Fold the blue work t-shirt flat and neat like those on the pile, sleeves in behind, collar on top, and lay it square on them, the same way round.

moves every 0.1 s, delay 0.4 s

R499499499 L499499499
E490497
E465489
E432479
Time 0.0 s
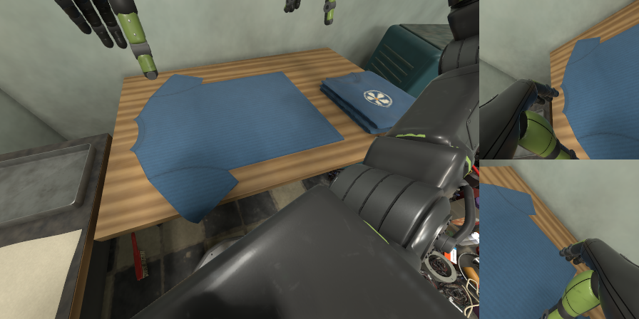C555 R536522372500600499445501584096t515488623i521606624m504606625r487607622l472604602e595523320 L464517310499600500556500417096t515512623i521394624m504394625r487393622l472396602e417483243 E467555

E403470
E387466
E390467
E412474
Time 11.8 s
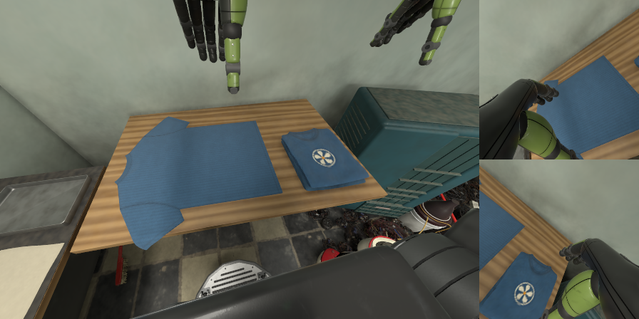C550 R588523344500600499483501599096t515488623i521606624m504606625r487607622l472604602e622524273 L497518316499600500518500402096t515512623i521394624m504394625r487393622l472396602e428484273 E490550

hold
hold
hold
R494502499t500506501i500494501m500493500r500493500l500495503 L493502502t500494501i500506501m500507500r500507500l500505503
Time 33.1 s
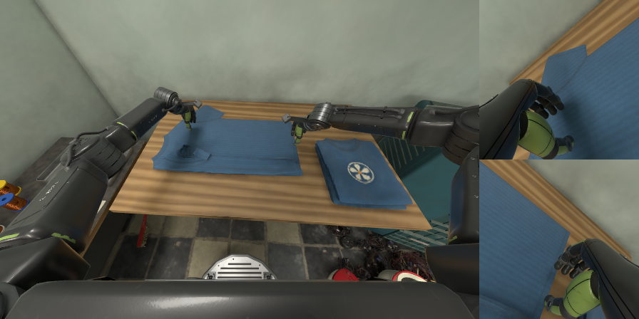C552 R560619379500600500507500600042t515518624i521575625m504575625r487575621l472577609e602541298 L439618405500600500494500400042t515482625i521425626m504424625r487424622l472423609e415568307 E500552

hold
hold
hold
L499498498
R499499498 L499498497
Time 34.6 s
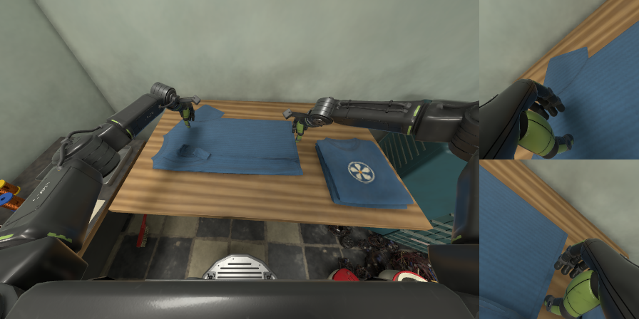C552 R560617379500600500507500600042t515518624i521575625m504575625r487575621l472577609e602539298 L439615403500600500493500400032t515477625i521431626m504430626r487429622l472429609e412566306 E500552

L496504478500504500500t501488496i499507497m500504498
L495505477500505500500t500499500i500500499m500501500
L495506476499505500500
L496507476499505499500t499505502
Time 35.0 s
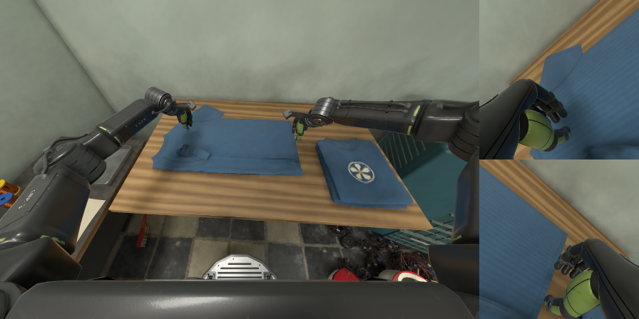C552 R560617379500600500507500600042t515518624i521575625m504575625r487575621l472577609e602539298 L437616396500600500488500401012t515467625i521440626m504440626r487440622l473438609e404568301 E500552

L496508475500506499500m500499500
L496507476500506500500
L497508475500505500500
L498509474500505500500
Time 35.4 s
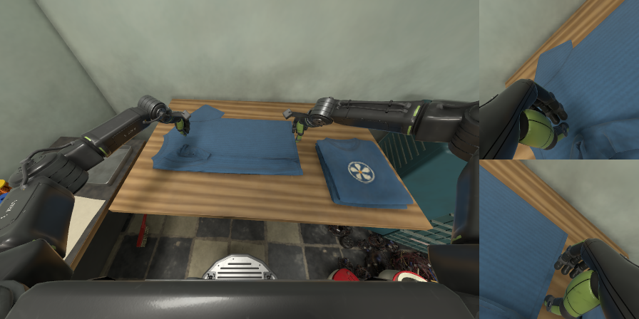C552 R560617379500600500507500600042t515518624i521575625m504575625r487575621l472577609e602539298 L435619387500600500481500402005t515463624i521443624m504442625r487440622l472439609e396570295 E500552

L497510474500505500500e488506483
L498511476499504500500
L498512479500504499500
L499513485500504499500
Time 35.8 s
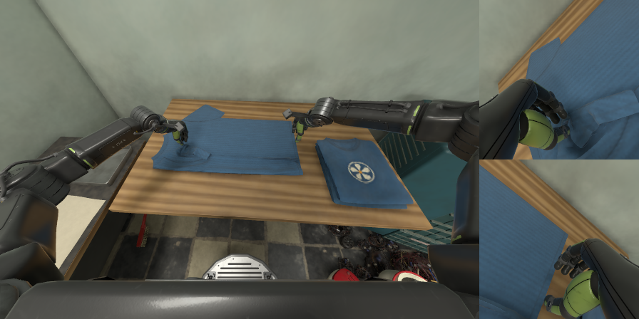C552 R560617379500600500507500600042t515518624i521575625m504575625r487575621l472577609e602539298 L434623377500600500473500404008t515465625i521442625m504441625r487440622l472439609e388571287 E500552

L500513490500503500500
L500514494
L500515497
L500514498
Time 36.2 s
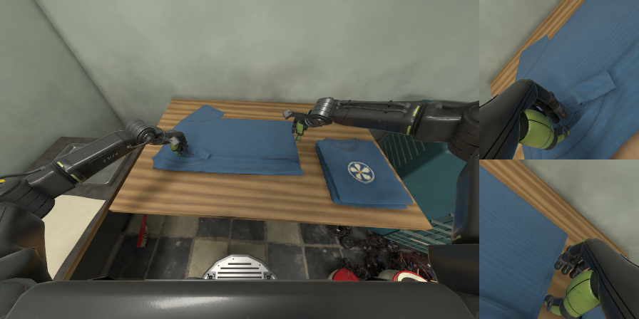C552 R560617379501600500507500600042t515518624i521575625m504575625r487575621l472577609e602539298 L433628367500600500467500406008t515465625i521442625m504441625r487440622l472439609e383573280 E500552

L501512499
R500498499 L501506501
L502502503
L503499505
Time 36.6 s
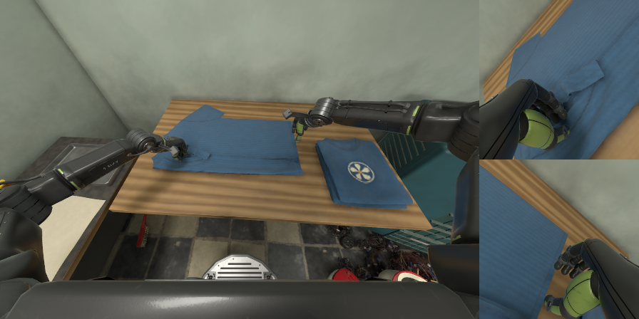C552 R560617379501600500507500600042t515518624i521575625m504575625r487575621l472577609e602539298 L432635365500600500464500407008t515465625i521442625m504441625r487440622l472439609e383575278 E500552

L504499507
L504499509
L505499510
L505499511
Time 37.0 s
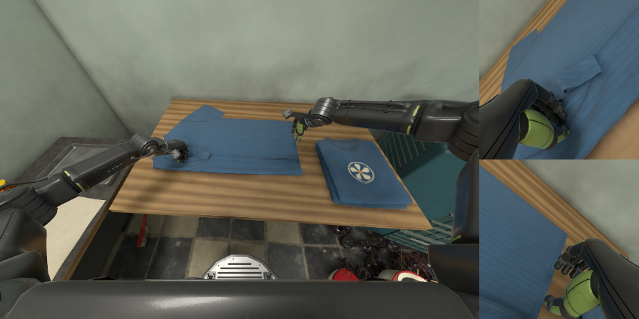C552 R560617379501600500507500600042t515518624i521575625m504575625r487575621l472577609e602539298 L433638366500600500464500407008t515465625i521442625m504442625r487440622l472439609e384577279 E500552

L505499511
L506499512
L506499513i500500501
L506499513
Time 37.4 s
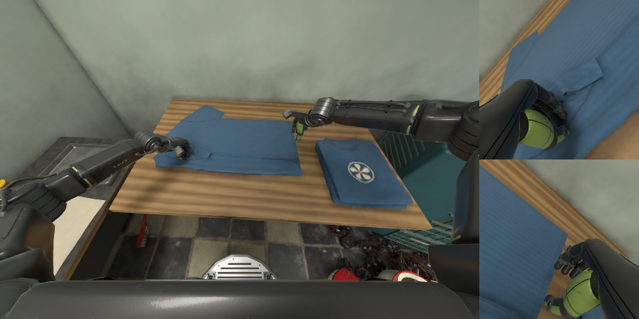C552 R560617379501600500507500600042t515518624i521575625m504575625r487575621l472577609e602539298 L434638370500600500464500407008t515465625i521442625m504442625r487440622l472439609e387577282 E500552

L506499512m500499501
L505499512i500499500
L505499512
L505499511t500499499
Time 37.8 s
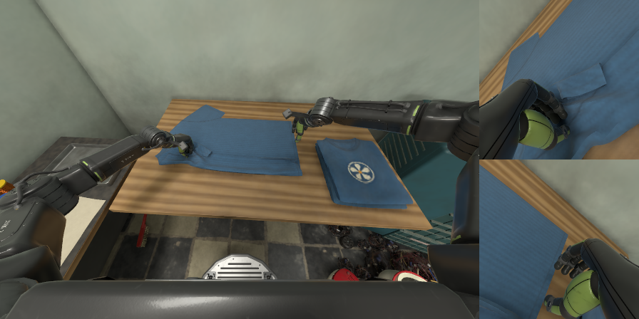C552 R560617379501600500507500600042t515518624i521575625m504575625r487575621l472577609e602539298 L437638375500600500464500407008t515465625i521442625m504442625r487440622l472439609e391578286 E500552

L505500510
L505500509500500500500
L504499508e509495510
L503499506t501500500e506492509
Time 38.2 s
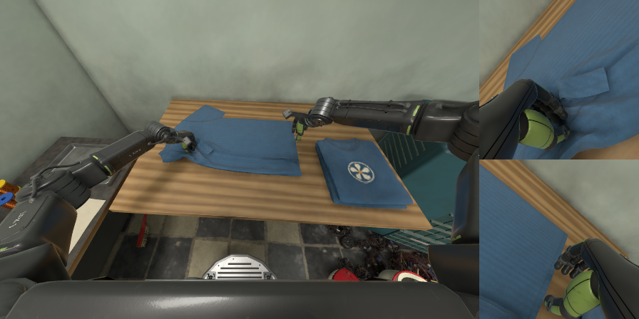C552 R560617379501600500507500600042t515518624i521575625m504575625r487575621l472577609e602539298 L439638381500600500464500407008t515465625i521442625m504442626r487440622l472439609e396578291 E500552

L502500504i500498500m500499500e505493507
L501500502e504496505
Li500498501
Lr500504500l500503500
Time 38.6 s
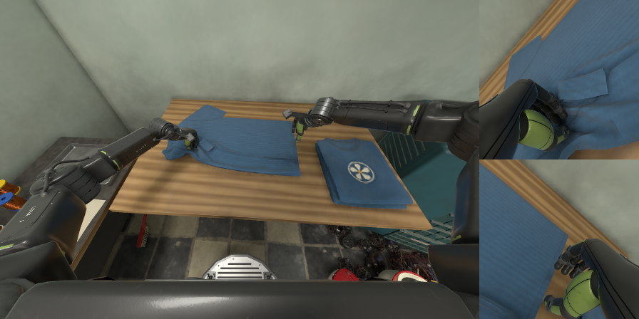C552 R560617379500600500507500600042t515518624i521575625m504575625r487575621l472577609e602539298 L441638385501600500464500407007t515465624i521442625m504442625r487441622l472439609e400578294 E500552

Lt500494498i500503499m500502499r500506500l500505500
Lt501488497i500506498m500504499l500505500
Lt501487496i500506498
Lt501492497
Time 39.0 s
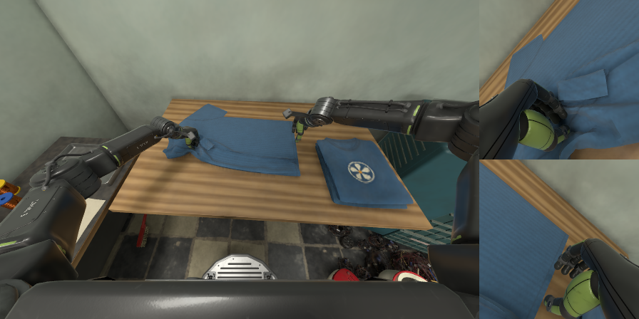C552 R560616379500600500507500600042t515518624i521575625m504575625r487575621l472577609e602539298 L441638387500600500464500407008t515465624i521441625m504442625r487441622l472439609e400575296 E500552

Lt500498499r500502500l500502500
L499499497t500502501i500501500
L499499495t500504502i499500500m500499501
L498499493t500504502i500499500
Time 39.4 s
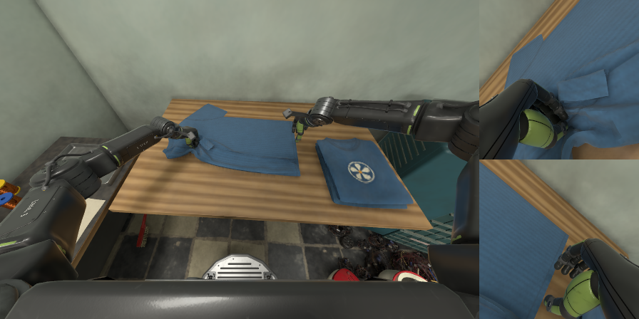C552 R560616379500600500507500600042t515518624i521575625m504575625r487575621l472577609e602539298 L441638387500600500464500407000t516457622i521445624m504445624r487446622l472444609e400575296 E500552

L497499492t500504502
L496499491l500501500
L496499491t500502501i500499501r500501500
L496499490
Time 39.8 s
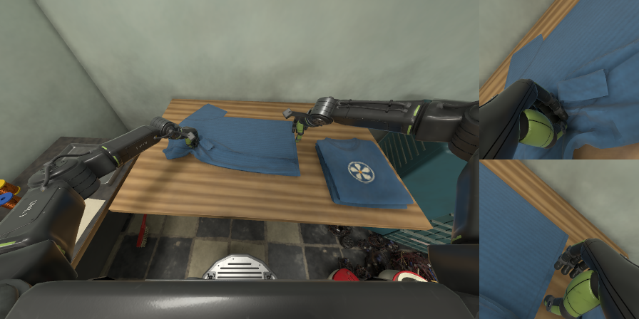C552 R560616379500600500507500600042t515518624i521575625m504575625r487575621l472577609e602538298 L441638386500600500464500407000t515457622i521445624m504446624r487448622l472446609e400575295 E500552

L496499489t500502500
L495499488t500501500m500501500l500501500
L495499487r500501500
L495499487
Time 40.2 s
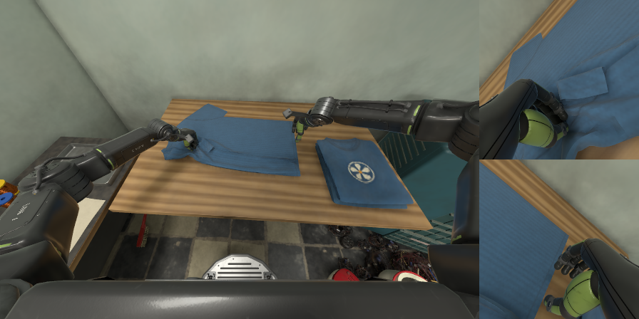C552 R560616379500600500507500600042t515518624i521575625m504575625r487575621l472577609e602538298 L440638383500600500464500407001t515460624i521444624m504445625r487448622l472447609e397575293 E500552

L495500487
L495499487
L495499487
L495499487
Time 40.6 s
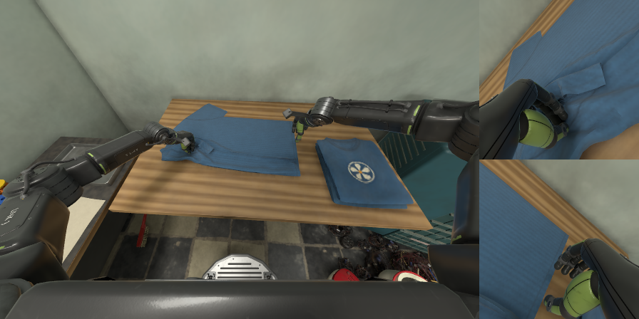C552 R560616379500600500507500600042t515518624i521575625m504575625r487575621l472577609e602538298 L438638378500600500464500407002t515461624i521444625m504445625r487449622l472448609e392575290 E500552

L495499487
L495500488
L496499489
L496499490
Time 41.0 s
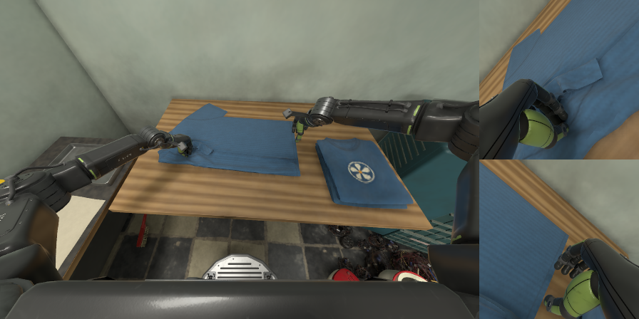C552 R560616379500600500507500600042t515518624i521575625m504575625r487575621l472577609e602538298 L435638373500600500465500407002t515461624i521444625m504445625r487450622l472448609e388574286 E500552

L496499490
L496499491
L497500492
L498500493
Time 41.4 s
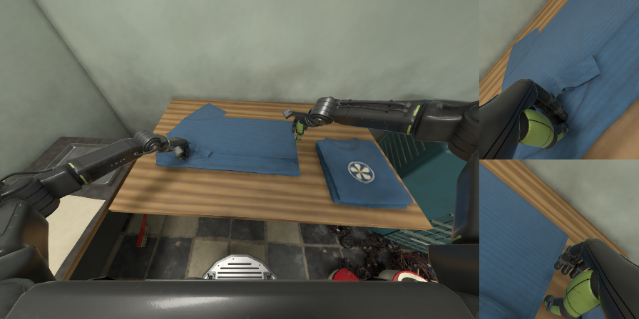C552 R560616379500600500507500600042t515518624i521575625m504575625r487575621l472577609e602539298 L434638368500600500464500407002t515461624i521443625m504445625r487450622l472448609e385573282 E500552

L498499494
L499499496
hold
hold
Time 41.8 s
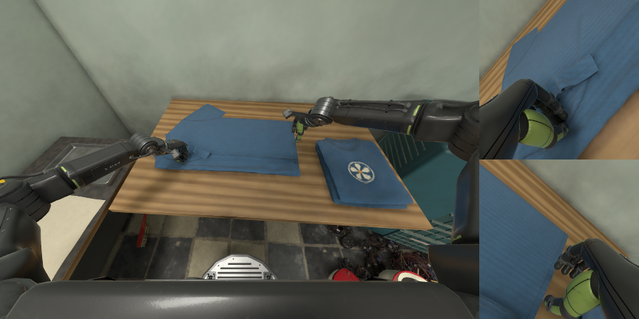C552 R560616379500600500507500600042t515518624i521575625m504575625r487575621l472577609e602539298 L432638365500600500465500407002t515461624i521443625m504445625r487450622l472448609e383573279 E500552

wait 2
L501498499
L501496499
L501495499
L502495500501500501500
L502496502
